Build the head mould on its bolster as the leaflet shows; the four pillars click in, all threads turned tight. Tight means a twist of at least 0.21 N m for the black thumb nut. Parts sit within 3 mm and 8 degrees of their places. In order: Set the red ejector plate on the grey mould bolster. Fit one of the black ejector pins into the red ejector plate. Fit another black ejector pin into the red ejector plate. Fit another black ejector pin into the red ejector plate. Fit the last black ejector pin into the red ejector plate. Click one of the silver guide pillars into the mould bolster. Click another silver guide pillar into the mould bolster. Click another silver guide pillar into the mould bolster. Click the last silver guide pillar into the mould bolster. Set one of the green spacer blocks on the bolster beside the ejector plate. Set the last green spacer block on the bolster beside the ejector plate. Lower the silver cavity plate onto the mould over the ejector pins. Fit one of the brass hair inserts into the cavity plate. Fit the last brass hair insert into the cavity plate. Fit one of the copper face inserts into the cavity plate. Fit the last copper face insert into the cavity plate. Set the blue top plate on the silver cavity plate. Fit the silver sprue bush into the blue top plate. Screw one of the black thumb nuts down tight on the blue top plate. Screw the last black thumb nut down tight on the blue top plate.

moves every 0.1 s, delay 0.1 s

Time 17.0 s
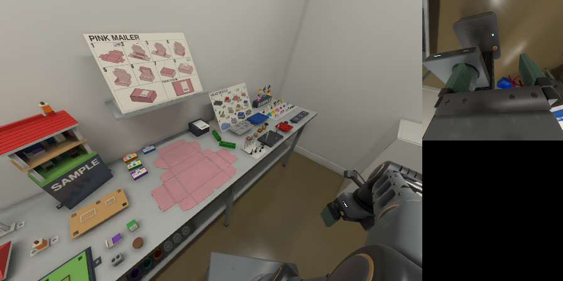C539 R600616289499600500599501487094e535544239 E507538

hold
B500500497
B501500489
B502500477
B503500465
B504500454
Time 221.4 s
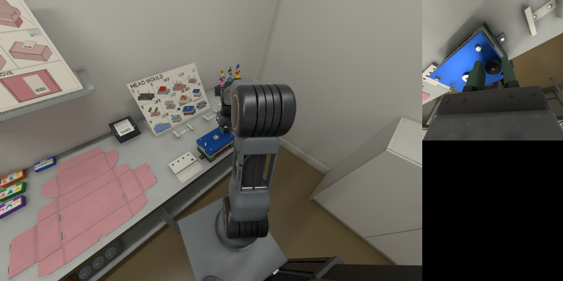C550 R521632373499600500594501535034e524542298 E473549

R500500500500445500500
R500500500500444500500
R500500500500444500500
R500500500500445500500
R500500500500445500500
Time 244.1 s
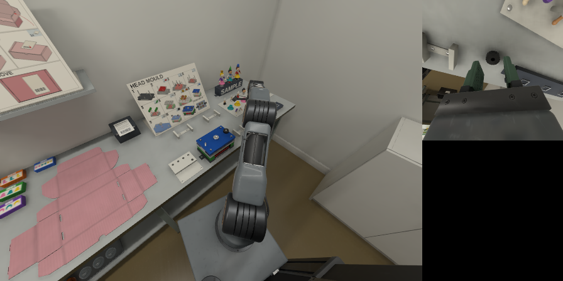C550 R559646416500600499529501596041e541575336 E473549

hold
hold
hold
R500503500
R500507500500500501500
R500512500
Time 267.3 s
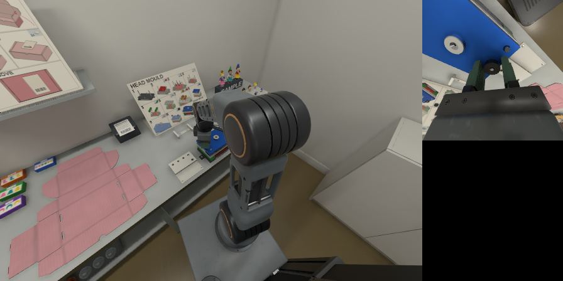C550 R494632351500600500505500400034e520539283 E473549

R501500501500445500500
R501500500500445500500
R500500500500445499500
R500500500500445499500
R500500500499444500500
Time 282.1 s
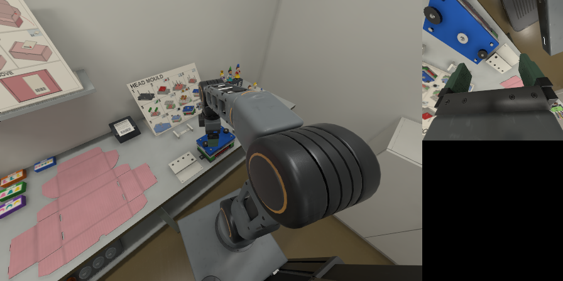C550 R502609343500600500508500400094e527538264 E473549

hold
R500500500
hold
hold
hold
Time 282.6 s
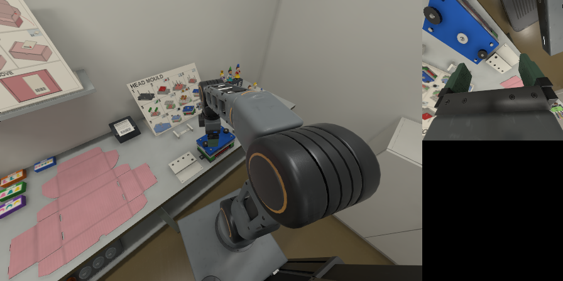C550 R502609343500600500508500400094e527538264 E473549

hold
hold
hold
hold
hold
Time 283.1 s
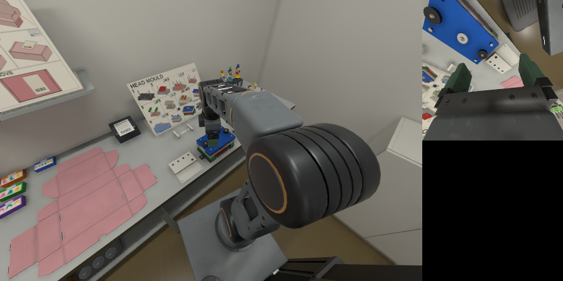C550 R502609343500600500508500400094e527538264 E473549

done
